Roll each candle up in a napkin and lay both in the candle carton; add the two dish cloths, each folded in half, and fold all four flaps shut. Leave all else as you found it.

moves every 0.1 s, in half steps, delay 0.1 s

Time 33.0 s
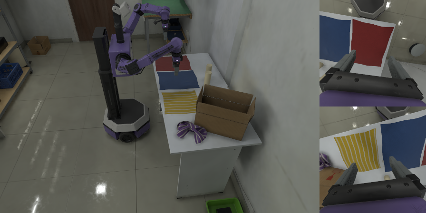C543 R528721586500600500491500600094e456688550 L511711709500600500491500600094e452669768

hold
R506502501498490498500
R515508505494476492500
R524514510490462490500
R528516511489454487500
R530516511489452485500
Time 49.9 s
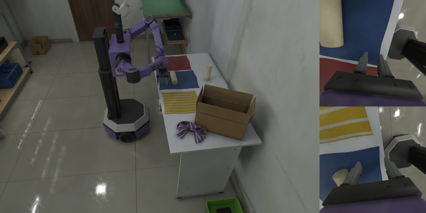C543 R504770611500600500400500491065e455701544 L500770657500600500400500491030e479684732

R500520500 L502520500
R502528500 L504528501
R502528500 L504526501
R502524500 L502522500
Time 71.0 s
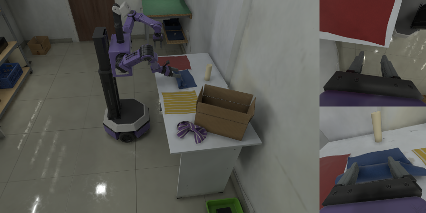C543 R542761639593534515516500401085e478678578 L494754743500600500400500491050e430694797

R534500506
R536502504
R537504506e512508511
R544506506e516510512
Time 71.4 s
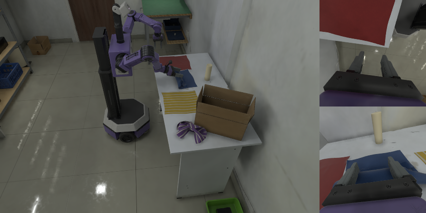C543 R547761640593534515516500401085e479679579 L494754743500600500400500491050e430694797

R545506508e517512514
R546508506e516514510
R534504506e511510507
Re505506503
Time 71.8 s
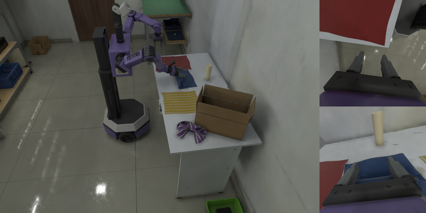C543 R554762641593534515516500401085e481681581 L494754743500600500400500491050e430693797

R506500501
hold
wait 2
R480488498
R460478495
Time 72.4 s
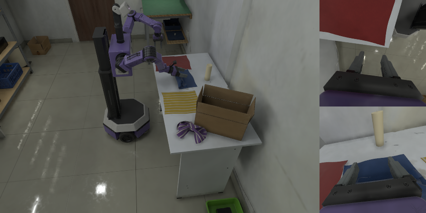C543 R556762641593534515516500401085e482681581 L494754743500600500400500491050e430694797

R434474491
R421480488
R421496488e477478491
R431508488e488488499
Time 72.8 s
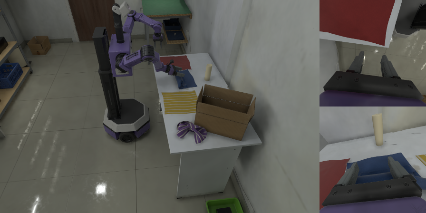C543 R548759640593534515516500401085e478678578 L494754743500600500400500491050e430694797

R457518492e502498509
R480522496
R504516501
R520508502
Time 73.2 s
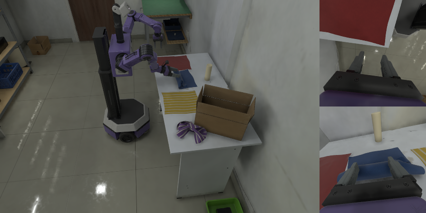C543 R539761639593534515516500401085e477677578 L494754743500600500400500491050e430694797

R528502504
R532502503
R534502504
R532502505
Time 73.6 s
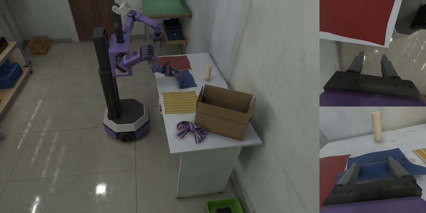C543 R542761639593534515516500401085e478678579 L494754743500600500400500491050e430694797

R524502503
hold
hold
hold
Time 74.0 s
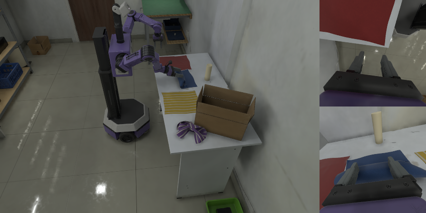C543 R546761640593534515516500401085e479679579 L494754743500600500400500491050e430694797

R500502500500500500500
hold
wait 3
R508502502
R516504504
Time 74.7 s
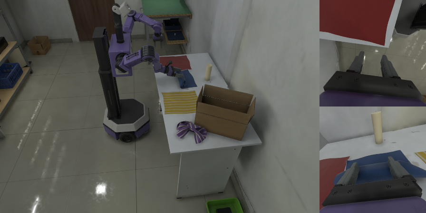C543 R547761640593534515516500401085e479679579 L494754743500600500400500491050e430694797

R523504505
R526504504
R532506505
R540506505
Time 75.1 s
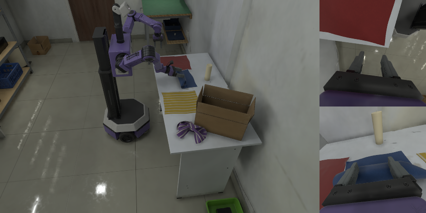C543 R549762640593534515516500401085e480680580 L494754743500600500400500491050e430694797

R546508506e515512514
R550508507e515512516
R550508507e517512516
R547508509
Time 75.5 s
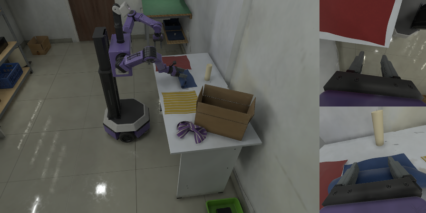C543 R556763641593534515515500401085e483682581 L494754743500600500400500491050e430694797

R548506507
R548508507
R548508507
R549508509
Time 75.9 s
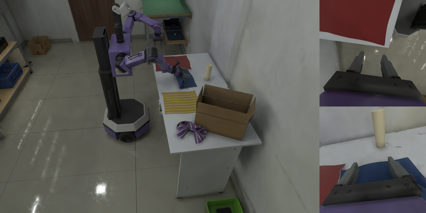C543 R564764643593534515516500401085e485685584 L494754743500600500400500491050e430693797

R549508509
R548508507
R534506504
hold
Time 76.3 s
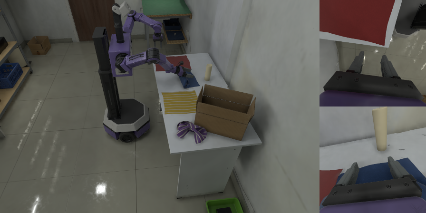C543 R571766644593534515516500401085e488688586 L494754743500600500400500491050e430693797

hold
hold
hold
hold
R492480500501500496500
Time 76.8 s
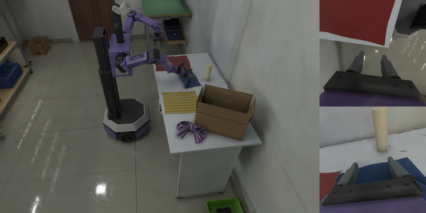C543 R574766644593534515516500401085e489689586 L494754743500600500400500491050e430693797

R480462498501500494500
R466454496502500490500e476468486
R456460494502500490500
R446470492503500488500
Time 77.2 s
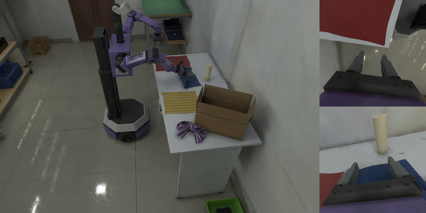C543 R570761644594531515516500401085e487686585 L494754743500600500400500491050e430693797

R443478491501500486500
R437486490501500488500
R437492490503500488500
R435500489502500490500
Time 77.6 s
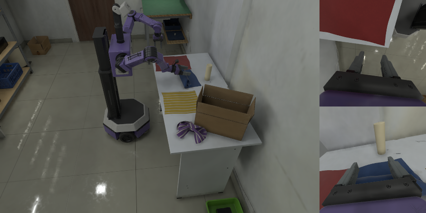C543 R561757642596525515516500401085e484683583 L494754743500600500400500491050e430694797

R439504490502500492500
R456506494
R476504497
hold
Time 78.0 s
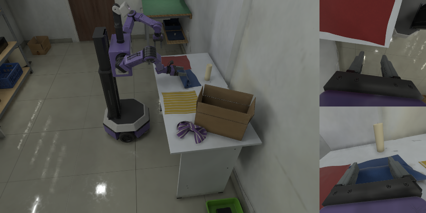C543 R552758641596521516516500401085e482682581 L494754743500600500400500491050e430694797

hold
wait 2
R502510498e506502510
R505520497
R505526495
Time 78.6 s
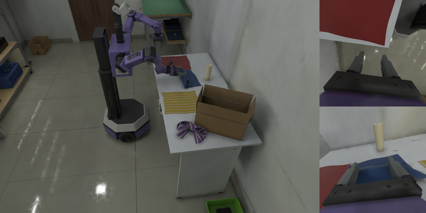C543 R552758641597521516516500401085e482682582 L494754743500600500400500491050e430694797

R505524497
R509514498
R514506501
R520506502
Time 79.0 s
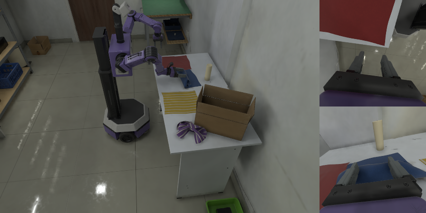C543 R553761641597520516516500401085e484683583 L494754743500600500400500491050e430693797

R526506504
R528506504
R528506504
R532508505
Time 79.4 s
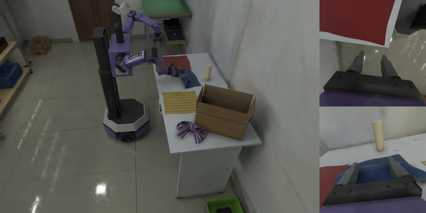C543 R556761641597520515516500401085e485684583 L494754743500600500400500491050e430693797

R540510505
R546510506
R548510507
R536508506
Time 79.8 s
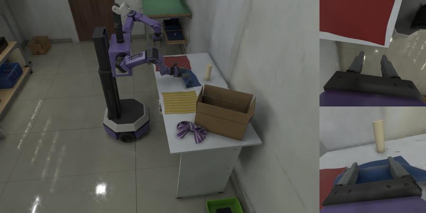C543 R562762642597520515516501401085e487686584 L494754743500600500400500491050e430693797

hold
hold
hold
hold
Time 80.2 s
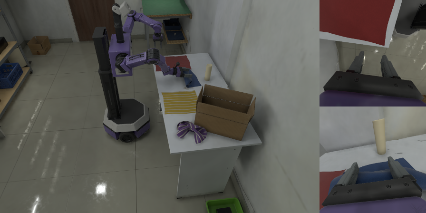C543 R566762643597521516516501401085e488688585 L494754743500600500400500491050e430694797

R516504502
R530506503
R544508506
R548508507e514514520
R550508507
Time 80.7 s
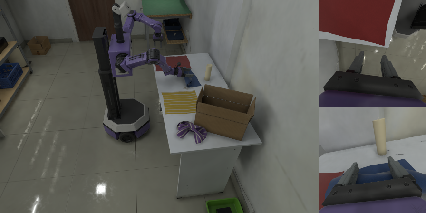C543 R570763643597521516516501401085e489689585 L494754743500600500400500491050e430693797

R552510508
R551510510498500500500
R549512509
R541512507
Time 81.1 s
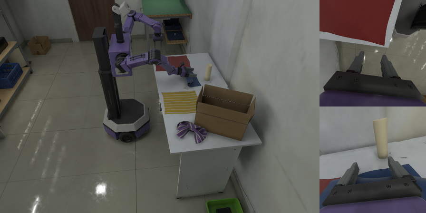C543 R578763644597521516516500401085e491692588 L494754743500600500400500491050e430693797

R532510505
R520508504
hold
hold
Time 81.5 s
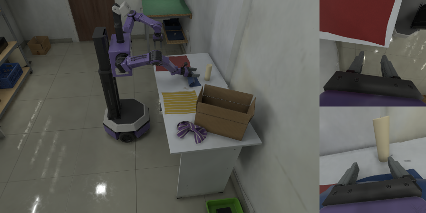C543 R583764645597521515516501401085e492694590 L494754743500600500400500491050e430693797

hold
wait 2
R500498500
R500490500
R498482500
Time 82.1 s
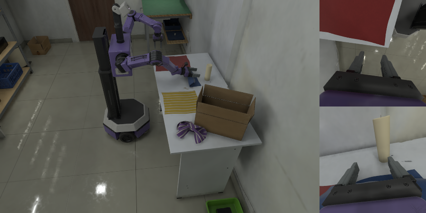C543 R584764645597521516516501401085e493695590 L494754743500600500400500491050e430693797

R494474499
R482466498
R466464494
R450470493
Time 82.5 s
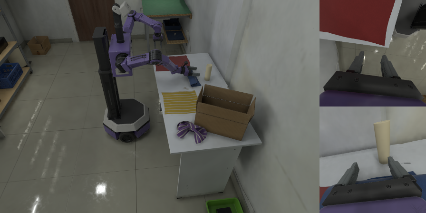C543 R583761645597521515516500401085e491692589 L494754743500600500400500491050e430693797

R439480490
R429490488e475468482
R427496489
R445500491
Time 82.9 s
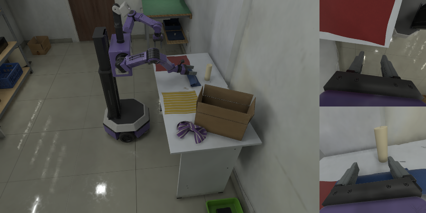C543 R575757644597521515516500401085e488687585 L494754743500600500400500491050e430693797

R468500497
hold
hold
hold
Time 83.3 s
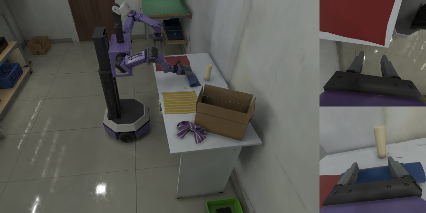C543 R568757643597521515516500401085e486685584 L494754743500600500400500491050e430694797

hold
R495512497
R493524494
R493532494
R497528497
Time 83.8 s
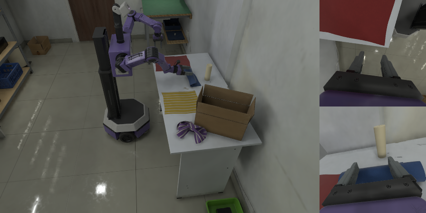C543 R567758643597521515516500401085e486685584 L494754743500600500400500491050e430694797

R506516499
R514508501
R522502503
R524502503
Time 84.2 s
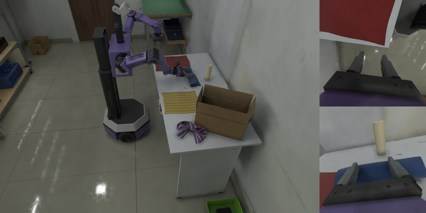C543 R567761643597520515516500401085e487687585 L494754743500600500400500491050e430694797

R526502504
R528504504
R534506506
R542508505
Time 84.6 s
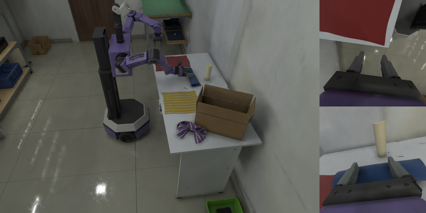C543 R571761643597520515516500401085e488689586 L494754743500600500400500491050e430694797

R546510506
R550512507
R550512507e514516520
R550512507
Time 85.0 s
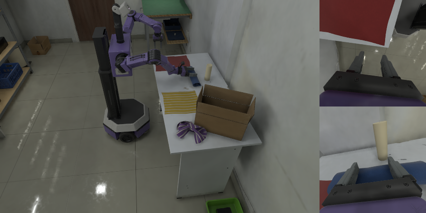C543 R578761644597520515516500401085e490691587 L494754743500600500400500491050e430694797

R549512509
R549512509
R549512509
R545512508
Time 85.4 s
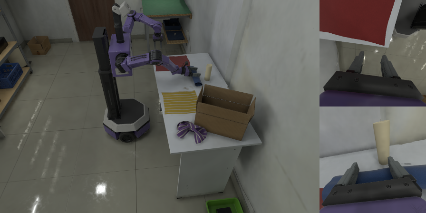C543 R586762645597520515516500401085e492694590 L494754743500600500400500491050e430694797

R534512506
hold
hold
hold
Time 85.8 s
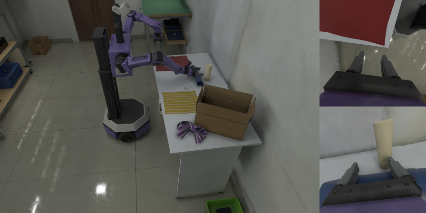C543 R592763646597520515515500401085e494697593 L494754743500600500400500491050e430694797

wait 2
R500502500
R498494500
R498482500499500504500
R497470497500502510500
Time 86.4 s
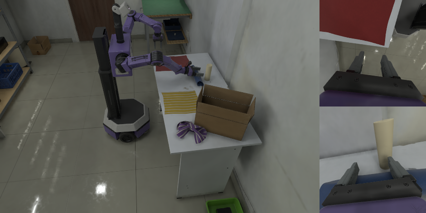C543 R592763646597521515516500401085e494697592 L494754743500600500400500491050e430694797

R494456488498504520500
R490448479495506532500
R493446470495506540500
R496450464494506544500e455414518
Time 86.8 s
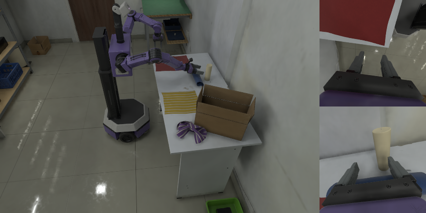C543 R591756644594531513513500401085e491691591 L494754743500600500400500491050e430694797

R503458460496508544500
R512464458497508542500e466434550
R514472466499506533500e478456544
hold
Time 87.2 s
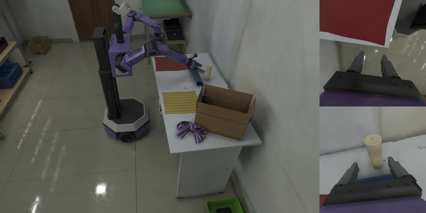C543 R592750638585553508510499400085e485678595 L494754743500600500400500491050e430694797

R504492493
hold
hold
hold
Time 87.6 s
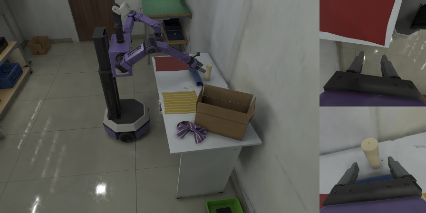C543 R593748636582557508509500400085e483675598 L494754743500600500400500491050e430694797

R516512502
R534526502
R549536503
R552538504
